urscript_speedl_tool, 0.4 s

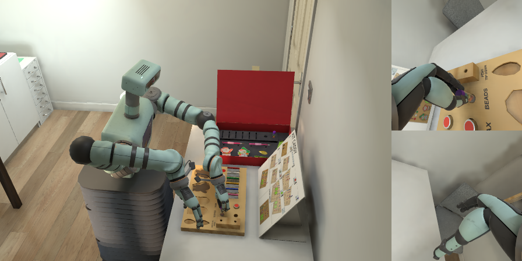R -50 967 829, 0 100 0, 53 0 -85, 81, tips 13 -10 103, 18 89 104, 3 90 105. L 65 1199 1064, 0 100 0, -48 0 88, 9, tips 13 -27 104, 17 -48 106, 4 -48 106. Base. Camera 1266, -2 59 81, 100 4 0

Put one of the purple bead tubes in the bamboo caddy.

speedl(in_tool([0.000, 0.000, 0.000, 0.00, 0.00, 0.00]), a=5) # right
rq_move(0) # right
set_thumb([0.000, 0.000, 0.000]) # right
set_index([0.000, 0.000, 0.000]) # right
set_middle([0.000, 0.000, 0.000]) # right
speedl(in_tool([0.001, 0.001, 0.033, 0.00, 0.00, 0.00]), a=5) # left
rq_move(255) # left
set_thumb([0.000, 0.000, 0.000]) # left
set_index([0.000, 0.000, 0.000]) # left
set_middle([0.000, 0.000, 0.000]) # left
set_base([0.000, 0.000, 0.000])
